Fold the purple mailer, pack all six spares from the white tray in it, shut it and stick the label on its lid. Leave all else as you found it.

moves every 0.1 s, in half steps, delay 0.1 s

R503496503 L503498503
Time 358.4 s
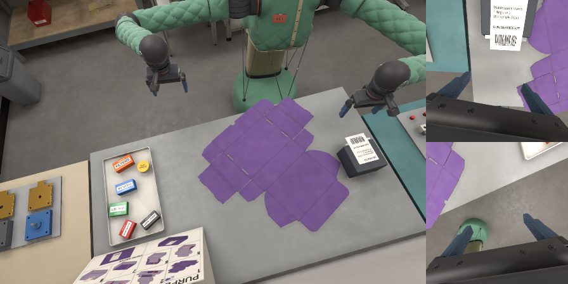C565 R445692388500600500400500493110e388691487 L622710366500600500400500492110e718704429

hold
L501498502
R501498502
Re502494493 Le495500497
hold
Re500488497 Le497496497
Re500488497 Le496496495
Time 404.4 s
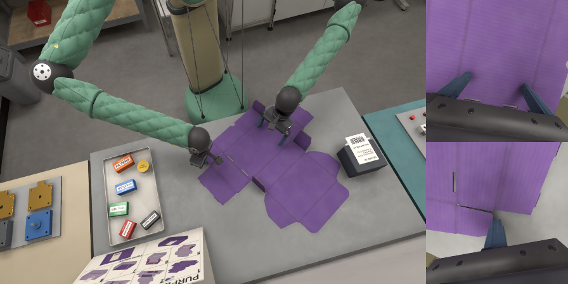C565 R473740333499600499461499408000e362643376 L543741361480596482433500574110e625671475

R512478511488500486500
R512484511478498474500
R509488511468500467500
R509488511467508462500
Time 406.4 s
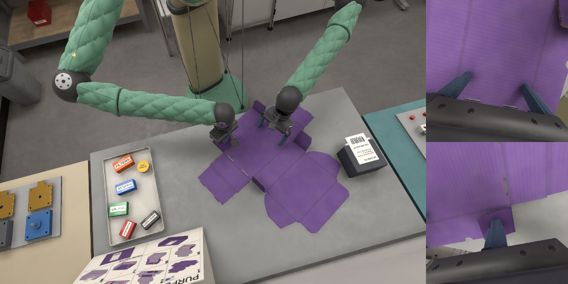C565 R496738355500600500426500433000e374651373 L543741361480596482433500575110e624671475

R501512504
R501506504
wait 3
R501500504 L498520501
R500476503 L498516501
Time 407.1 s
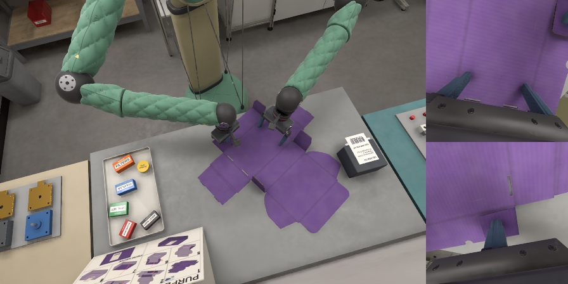C565 R496740356500600500426500433000e375653373 L543741361480596482433500575110e624671475

R498444501500500500540 L498512501
R493408495498496501540 L498506501
R488392492498486501540 L496498501
R485418492500452500540e491458489 L484490490
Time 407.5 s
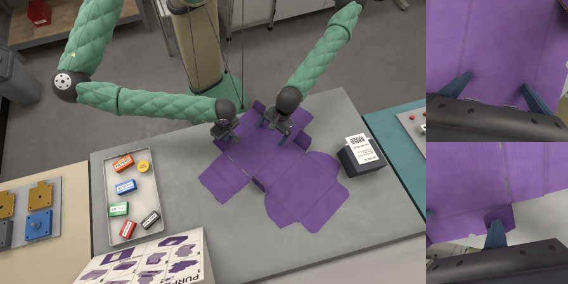C565 R496730355500600500427500432001e373649373 L543741361480596482433500574110e624671475

R485458495501418502540e496466490 L469480477498498501500
R483484493501398502540e499476493 L449480457
R484490490500394500527e499482496 L439490445500498500500
R482496489500394500500e497486497 L443504449
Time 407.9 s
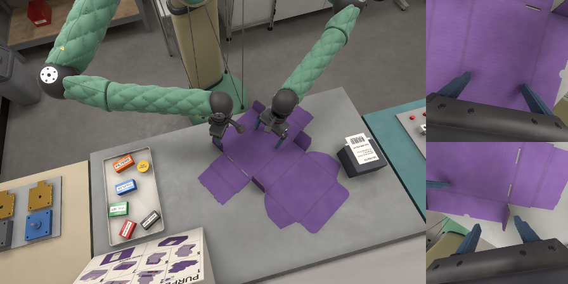C565 R493719353500600500469500405080e370641371 L537738355480596482433500574110e620671469

R482498489500392500500e499484496 L459512464
R482498489500394500500 L481522485
R484496490500402500500 L495526497
R490498498500438500500 L501522504
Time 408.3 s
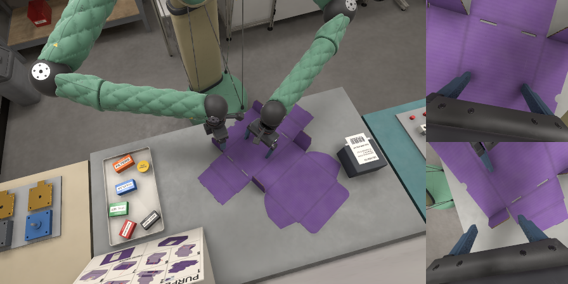C565 R489719350500600500545500411088e367637371 L528741347480596482432500573109e610672461

hold
hold
R502500499
hold
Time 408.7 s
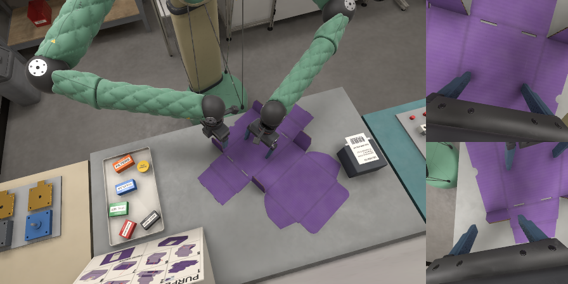C565 R487719349500600500567500426088e366636372 L528741347480596481432500573110e610672461

hold
hold
R500516503498500501500
R500538503
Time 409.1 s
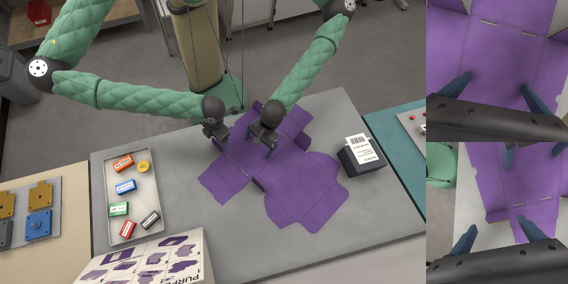C565 R487719349500600500567500426088e366636372 L528741347480596482432500573110e610672461

R500556503
R498562501
R498564501e517524498
R500558503
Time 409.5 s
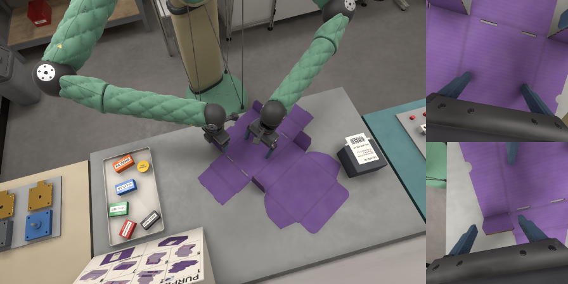C565 R487731349499600500567500426088e368640372 L528741347480596482432500573110e610672461

R506528498
R509496495
R511476491
R509474492
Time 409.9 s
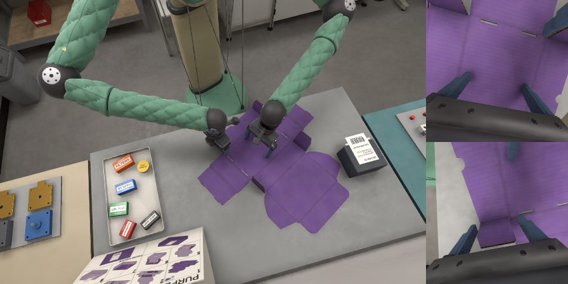C565 R488736348500600500567500426088e370642372 L528741347480596482432500573110e610672461

R509472492
R511470491
R514468485
R518466481
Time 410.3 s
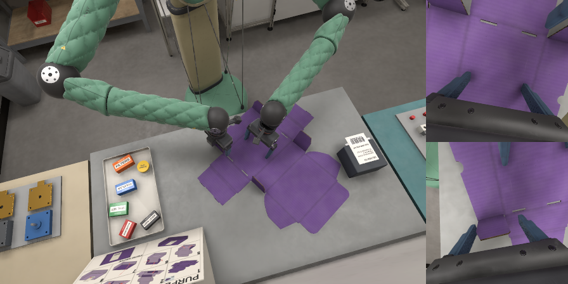C565 R490731346499600500567500426089e371641371 L528741347480596482432500573110e610672461

R524466476
R529468469
R534474465
R492508515500500500500 L501498502500500500500
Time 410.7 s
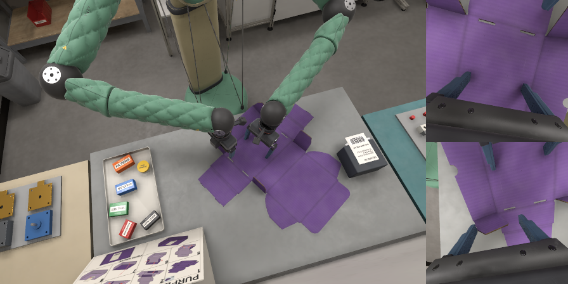C565 R494724341499600501567501426090e374640369 L528741347480596482432500573110e610672461

R480516526 L501498502
hold
hold
hold
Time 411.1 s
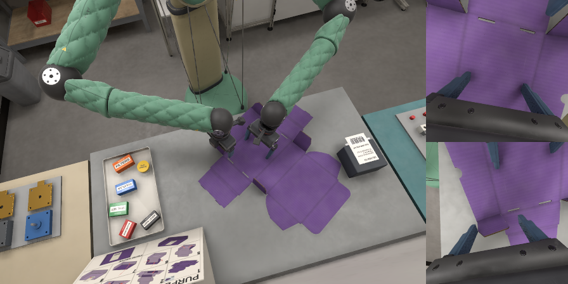C565 R492726343499600501567502426088e373640369 L528741347480596482432500573110e610672461

L500504506
L501510504
R502494496499496498500 L501512504
R507492486497494497500 L501514504
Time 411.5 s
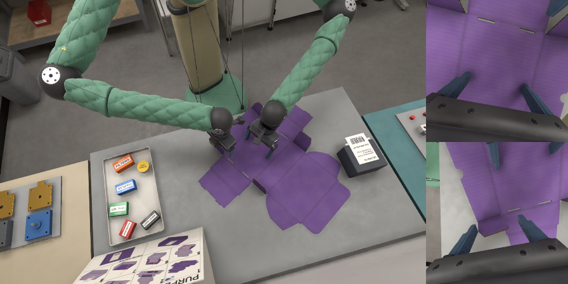C565 R492726343499600501567501426088e373640369 L528741347480596481432500573110e610672461

R516486478
R524484476
R530482471
R532486467
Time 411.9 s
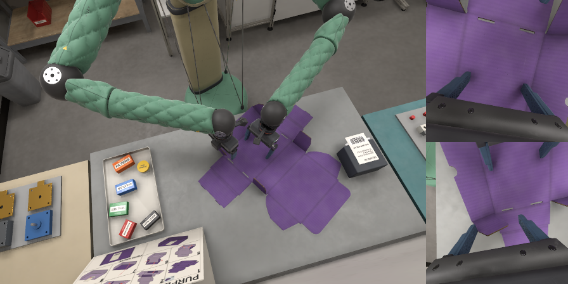C565 R495723339500600500569500428090e375640368 L528741347480596481432500573110e610672461

R535492464 L498516504
R538498464e544506483
R535506464
R535512467
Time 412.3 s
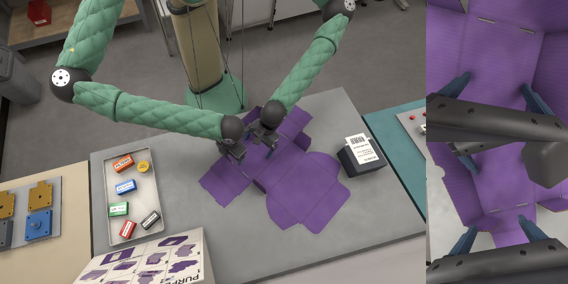C565 R502721331499600501569501428089e382640365 L528741347480596481432500573110e610672461

R529516469
R527518474
R520518480
R515516487
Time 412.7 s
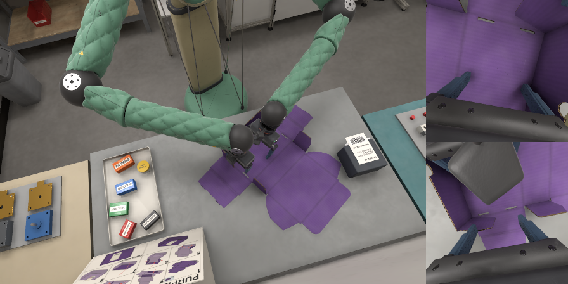C565 R508724325499600501569501428088e390642363 L528741347480596482432500573110e610672461

R508512493
hold
hold
hold
hold
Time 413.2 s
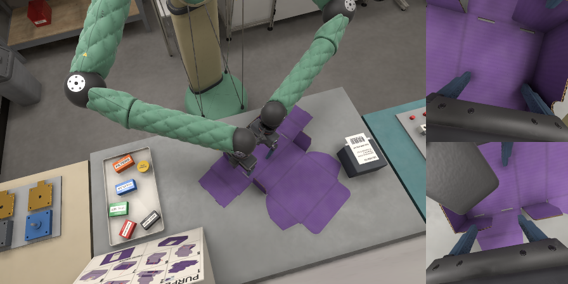C565 R509725323499600500569501428088e392643362 L528741347480596482432500573110e610672461

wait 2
L501506504
R500506503 L501494504
L500470503
L498440501
L498408501500498500500
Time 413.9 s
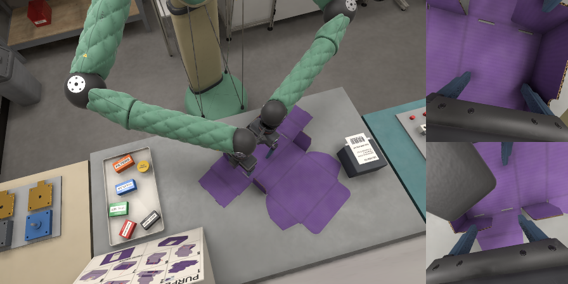C565 R509725323499600501569501427089e392643362 L528737346480596482432500573110e610672461

L492396509502498499480e510456478
L468418533e507468486
L446460557e497496497
L455528549e485528507
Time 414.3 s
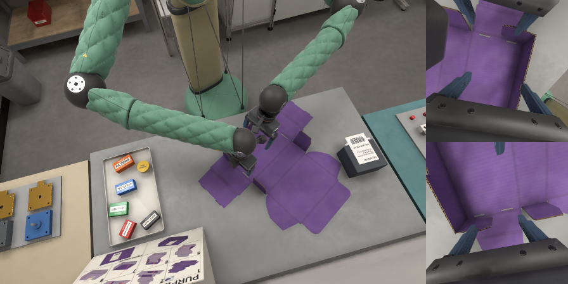C565 R509725323499600501569501428088e392643362 L524720350481596482431500572096e614664459

L480578523e475544508
L503596500e473542505
L511580491
L511562491
